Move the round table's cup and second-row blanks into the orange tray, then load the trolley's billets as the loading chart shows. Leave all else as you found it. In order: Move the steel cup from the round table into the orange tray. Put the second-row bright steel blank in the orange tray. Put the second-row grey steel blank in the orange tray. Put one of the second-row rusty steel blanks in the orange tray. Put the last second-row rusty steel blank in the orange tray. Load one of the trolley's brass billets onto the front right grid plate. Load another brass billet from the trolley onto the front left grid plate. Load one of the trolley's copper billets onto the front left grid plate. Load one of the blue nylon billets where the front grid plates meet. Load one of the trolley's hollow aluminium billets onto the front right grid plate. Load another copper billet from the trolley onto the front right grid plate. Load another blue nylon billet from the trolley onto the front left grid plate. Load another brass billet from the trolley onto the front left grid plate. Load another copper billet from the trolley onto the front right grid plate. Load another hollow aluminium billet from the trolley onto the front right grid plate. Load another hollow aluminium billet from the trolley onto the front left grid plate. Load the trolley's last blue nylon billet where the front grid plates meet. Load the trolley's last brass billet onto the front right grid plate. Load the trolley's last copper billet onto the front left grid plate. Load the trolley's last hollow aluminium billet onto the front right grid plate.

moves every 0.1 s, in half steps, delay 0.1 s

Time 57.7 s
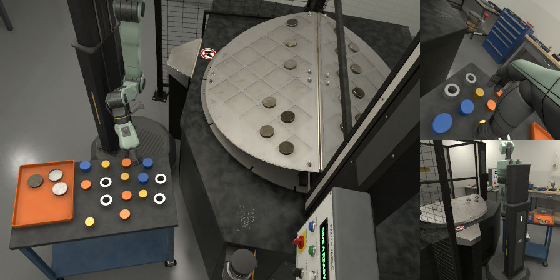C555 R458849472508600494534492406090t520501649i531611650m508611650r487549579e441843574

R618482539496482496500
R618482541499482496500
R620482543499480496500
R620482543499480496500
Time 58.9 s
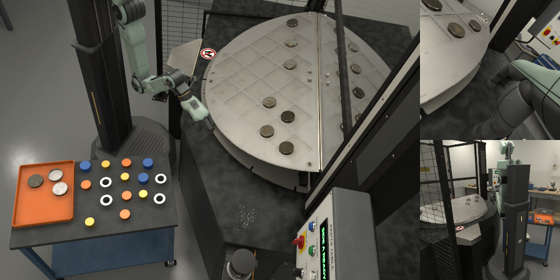C555 R531836508515599493571484431090t520501649i531611650m508611650r487549579e453842574

R595478581499476496500
R599478574497476497500
R605476568497476497500
R609476561499476496500
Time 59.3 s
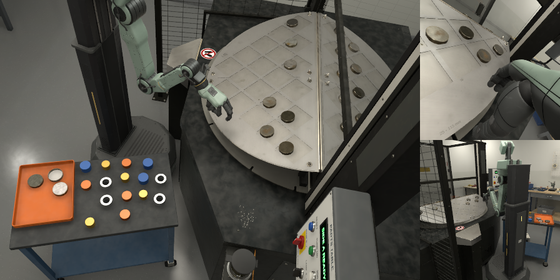C555 R552831525517598493581482445090t520501649i531611650m508611650r487549579e464840572

R614478554499476496500
R615478547497476497500
R617476543497476497500
R618476541499478496500
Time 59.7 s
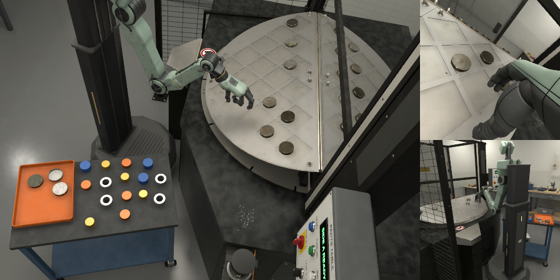C555 R577826536519598494590480460090t520501649i531611650m508611650r487549579e481834570

R617478540499478496500
R613478539497478494500
R591482531497482494500
R566486522499488496500
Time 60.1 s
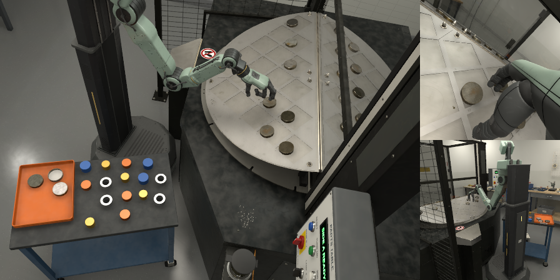C555 R601821545521598495594478475090t520501649i531611650m508611650r487549579e497825569

R537492512
R513498504500498497500
hold
hold
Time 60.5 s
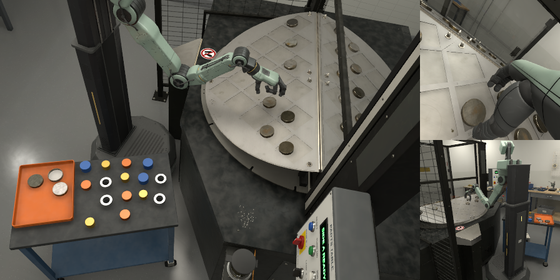C555 R608819547523597496595477479090t520501649i531611650m508611650r487549579e500824569

hold
R500500500
R500508500t500503500i500498500m500497500
R504524499t500505500i500496500m500495500
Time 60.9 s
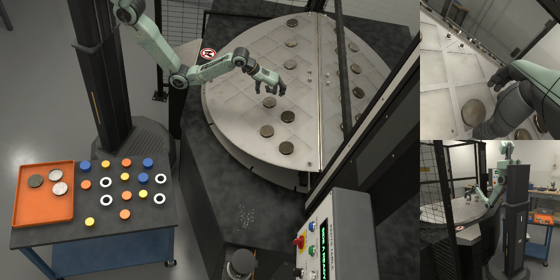C555 R608820547523597496595477479090t520502649i531610650m508610650r487549579e499824569

R507540499t500505500i500496500
R510544499t500505500i500496500m500495500
R510542499t500505500i500496500m500495500
R510540499i500496500m500495500
